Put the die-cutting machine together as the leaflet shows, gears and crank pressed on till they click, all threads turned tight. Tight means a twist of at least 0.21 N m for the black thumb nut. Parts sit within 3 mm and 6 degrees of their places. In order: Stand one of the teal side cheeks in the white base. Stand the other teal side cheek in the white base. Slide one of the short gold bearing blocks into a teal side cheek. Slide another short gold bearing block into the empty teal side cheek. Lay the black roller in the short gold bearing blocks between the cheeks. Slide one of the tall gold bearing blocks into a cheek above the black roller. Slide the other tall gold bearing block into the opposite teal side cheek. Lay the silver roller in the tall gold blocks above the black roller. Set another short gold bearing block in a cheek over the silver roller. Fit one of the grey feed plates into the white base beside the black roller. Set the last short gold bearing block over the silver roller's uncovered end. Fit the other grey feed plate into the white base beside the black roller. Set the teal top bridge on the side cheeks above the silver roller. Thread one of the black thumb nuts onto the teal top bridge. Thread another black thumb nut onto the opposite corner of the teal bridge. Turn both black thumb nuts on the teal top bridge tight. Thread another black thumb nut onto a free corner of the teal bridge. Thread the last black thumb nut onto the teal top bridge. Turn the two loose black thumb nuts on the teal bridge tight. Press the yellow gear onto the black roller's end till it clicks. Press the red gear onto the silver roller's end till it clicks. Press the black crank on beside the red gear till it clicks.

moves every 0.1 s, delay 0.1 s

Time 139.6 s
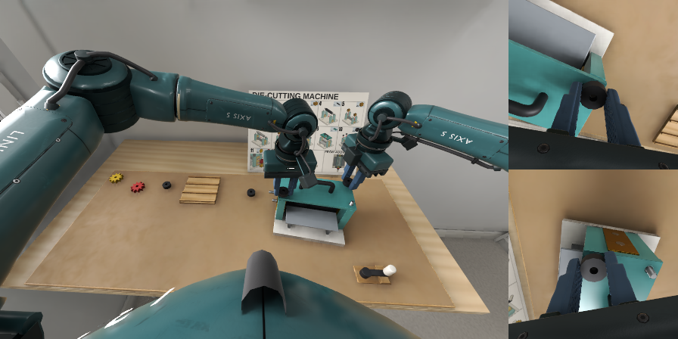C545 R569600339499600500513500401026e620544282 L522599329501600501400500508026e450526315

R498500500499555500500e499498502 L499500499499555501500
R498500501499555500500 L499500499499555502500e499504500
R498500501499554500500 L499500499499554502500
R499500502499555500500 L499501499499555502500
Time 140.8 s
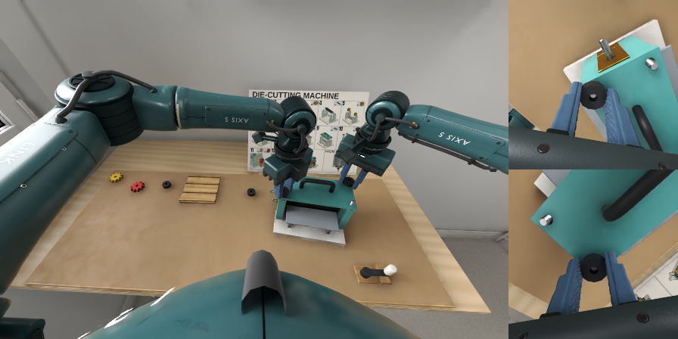C545 R568599338500600500431500572026e620545283 L523598329501600499585499553026e449533316

R501500503500556500500e499500501 L499501500499556501500
R501500502499555500500 L499501500500554501500
R502500502499554500500 L499501500500554501500
R502500502499551499500 L499501500500551501500
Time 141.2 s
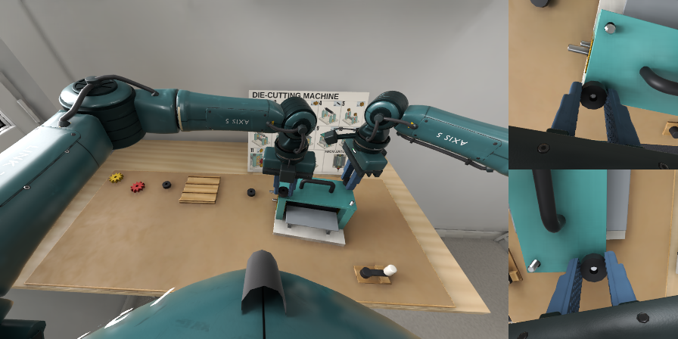C545 R568600339500600500508500600026e619546283 L523599329501600499596499472026e449534316

R502500501499532499500 L500501500500531501500
L500501500500511502500
L500501500500502501500
R501500501499500500500
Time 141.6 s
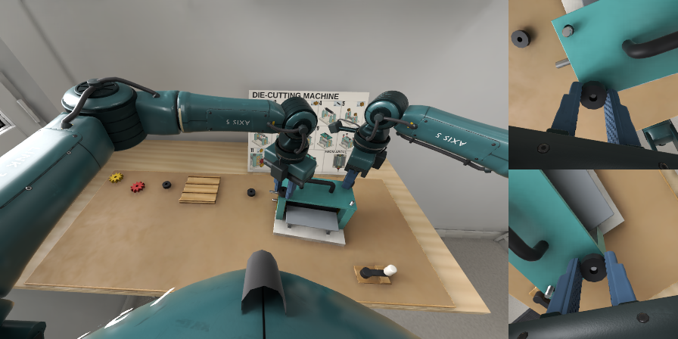C545 R568600339500600500554500584026e619547283 L523599329500600499571499430026e449535316

R501500500499496500510 L499501500500496501510
R501500500499477500500 L499501500500476501500
R501500500500456500500e500495501 L500500500501456501500
R500500500500447500500 L500499500501447500500e502494500
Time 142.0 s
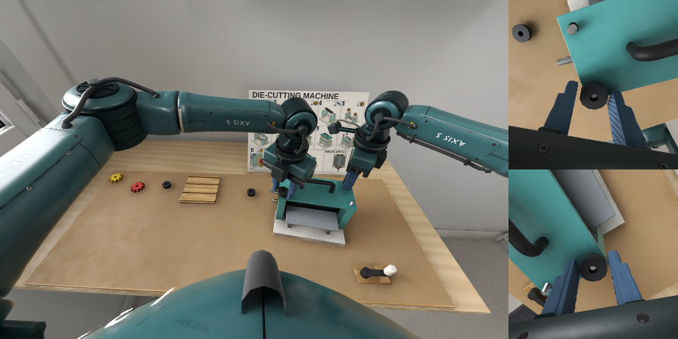C545 R568600339500600500541500591036e619547283 L522599329500600498581499442036e449535316

R500500499500445500500 L500499500501445500500
R500500499500445500500 L500499501501446500500
R500501499500446500500 L500501500500446499500
R500500499501445500500 L500500500500445499500
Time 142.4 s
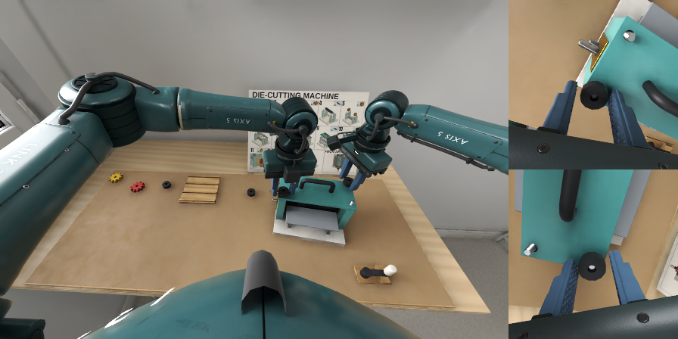C545 R568600339500600500461500592036e619545283 L522599329500600499598500519036e449533316

R500500499501445500500 L500500500500445500500
R501500500500445500500 L500500499501445500500
R501501500500445501500 L500500499501445500500e499492499
R500500500500445501500e501497499 L500499500501445500500
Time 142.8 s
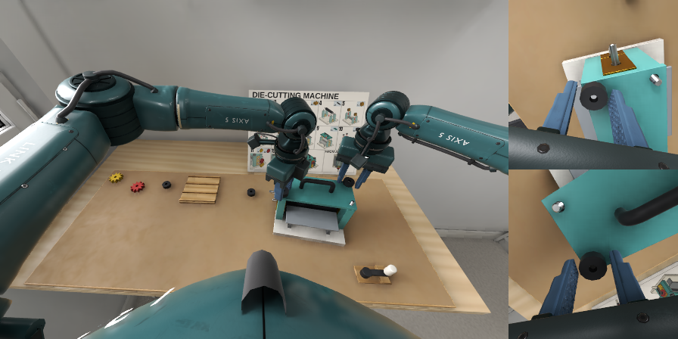C545 R569600339500600500406500533036e620545283 L522599328501600499552500586036e449532316

R500500500501445500500 L500499500500445500500
R500500500501445500500 L500500500500445500500
R501500500500445500500 L500501500501445500500
R501499501500445500500 L501500500501445500500
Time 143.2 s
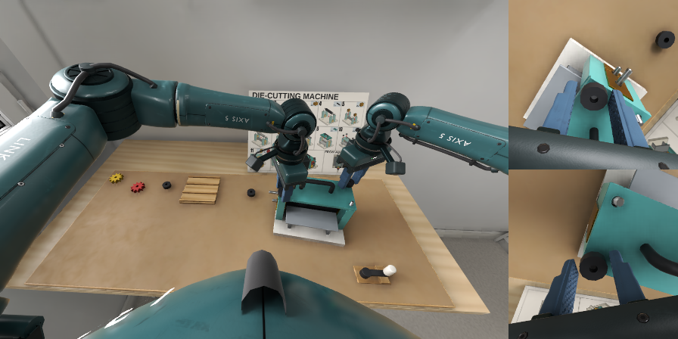C545 R569600338500600501412500452036e620545283 L522599328501600500471501596036e450530315

R500500501501445500500 L500500500501445500500
R500500500501446501500e500495501 L500500500501446500500
R500500500500446501500 L500500499501446499500e502494499
R500499501500445500500 L500499500500445499500
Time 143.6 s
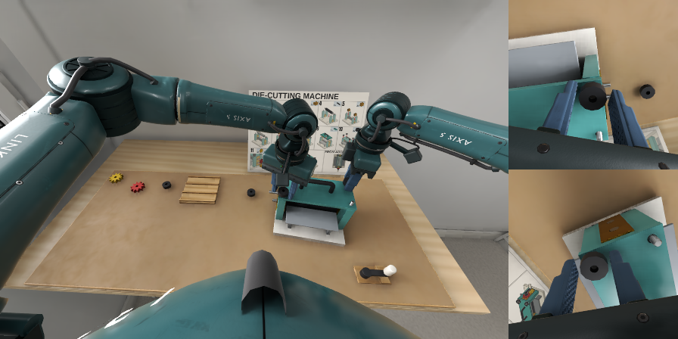C545 R569600339499600500477500403036e620543283 L522599328500600501410500543036e450527315

R500500501501445500500 L501499500500445500500
R500501501500446500500 L501501500500446500500
R500500501500445500500 L500500500501446500500
R499500500500445500500 L499500501501445500500e504491498
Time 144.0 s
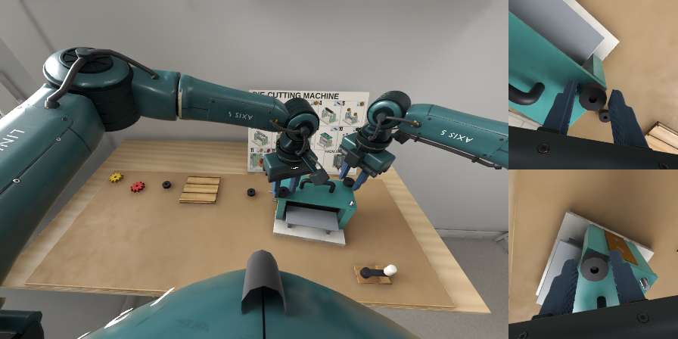C545 R569600339499600499556500417036e620543283 L523599328500600500407500462036e451525315

R499500500501445500500 L500500500500445500500
R500500500501445501500 L501500500500445500500
R500500500500450501500 L501500500500450500500
R500500500500468500500 L500500500500468500500
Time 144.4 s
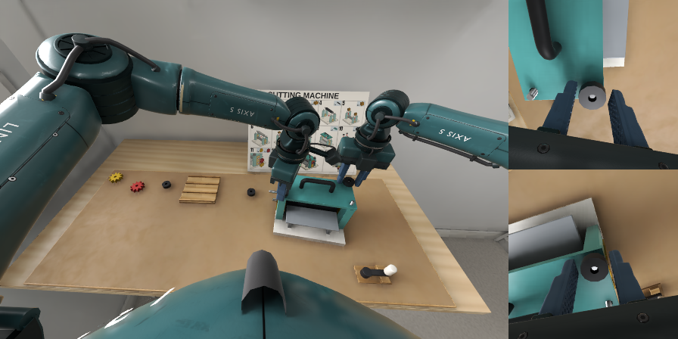C545 R569599339499600499599500486036e620543283 L523599328499600500466499406036e453521314

hold
hold
hold
R500500500500523500464 L500500500500523500464
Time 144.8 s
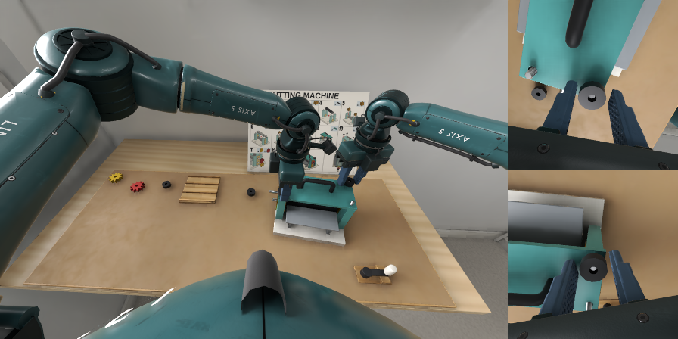C545 R569599339500600499599500515036e620543283 L523599328499600499494499400036e454521314

R500500500499546500500 L500500500500546500500
R501500500499554500500e500499500 L500500500500554500500
R500500500500555500500 L500500499499555500500
R500500500500555499500 L500500499499555500500
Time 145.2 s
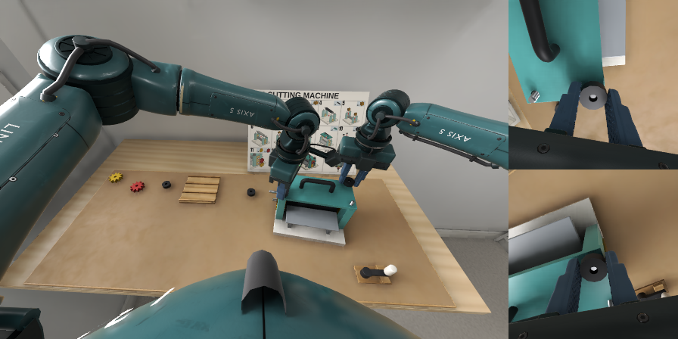C545 R569600339499600499592500461027e620543283 L522599329499600500443500418028e452523314

R500500500499556499500 L500500499499555500500
R500500500499555500500 L500500499499555500500
R499500500499555500500e500500500 L500500499499556501500
R499500500499554500500 L500500499499555501500
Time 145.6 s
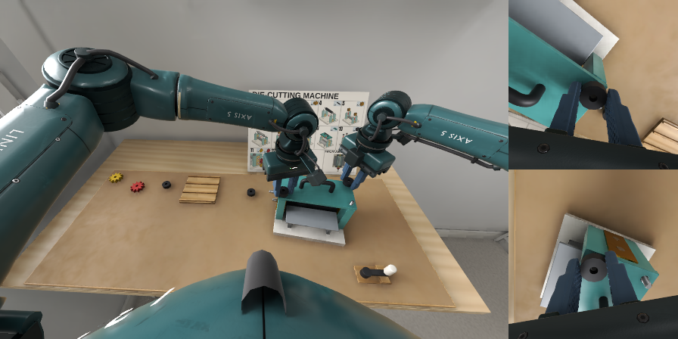C545 R569600339499600500532500405027e620544283 L522599329500600501401500488028e451526315

R499500500499554500500 L500500499499554501500
R499500500499556500500 L499500499499555501500
R499500501499555500500 L499500499499555501500
R499500501499555500500e499497502 L499500499499555501500
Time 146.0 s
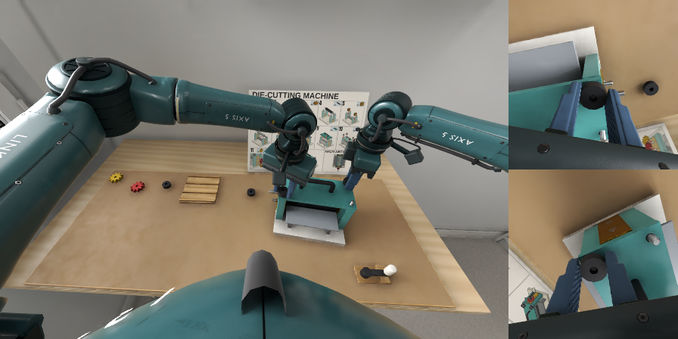C545 R569600338500600500452500412027e620544282 L522599329501600501424500565028e449528315

R499500501500555500500 L499500499499555501500
R499500502500555500500 L499500499499554501500
R499500502500555500500 L499500499499554501500
R499500502500555500500 L499500499499555501500e501500500
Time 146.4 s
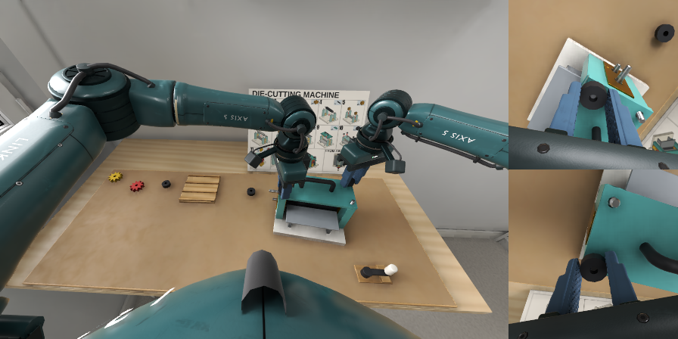C545 R569599338500600500403500477027e620543283 L522598329502600500497500600028e449530316

R499500502500555500500 L499500499499556501500
R500500502500555500500 L499500499499555501500
R500500502500556499500 L499500499499555501500
R500500502500555499500 L499500500499555502500
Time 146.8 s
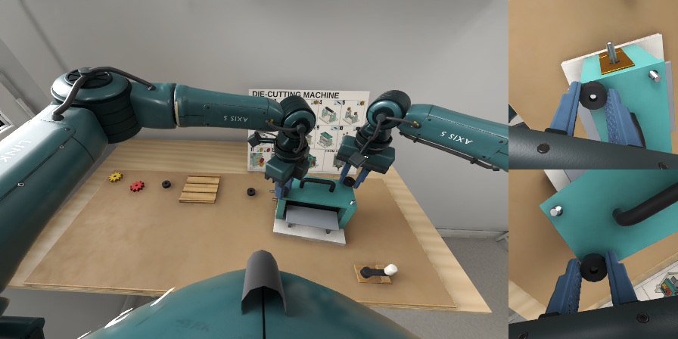C545 R568599338500600500417500556027e620544283 L523598329502600499572499569028e449532316

R501500502499554499500 L499500500500555502500
R501500502499555499500 L499500500500555501500
R501500502499556499500 L499501499499555501500
R501500502499555500500e499499501 L499501499499554502500
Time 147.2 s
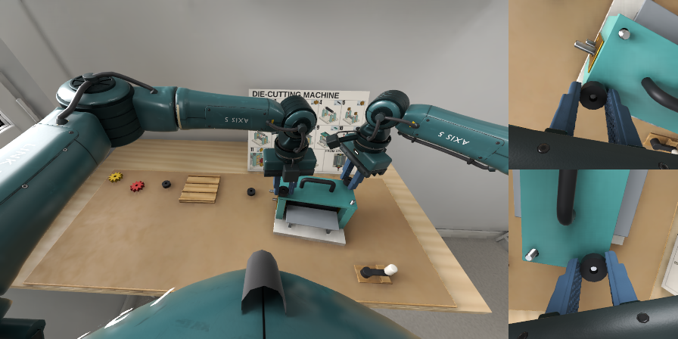C545 R568599338500600500487500599027e620545283 L523598329501600499600499492028e449533316

R501500502499551500500 L499501499500551502500
R501500501499532500500 L499501499500532501500
R501500501
hold
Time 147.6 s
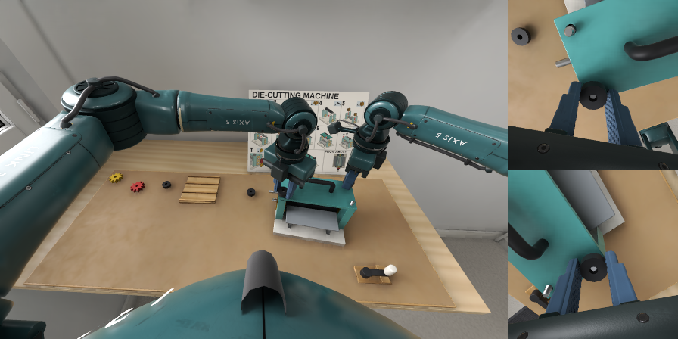C545 R568600339500600500553500585027e619546283 L523599329501600499572499431028e449535316

hold
R501500500499477500510 L499500500500477501510
R501500500500454500509 L499500500500454501508
R501500500500445500500 L500500500500445501500
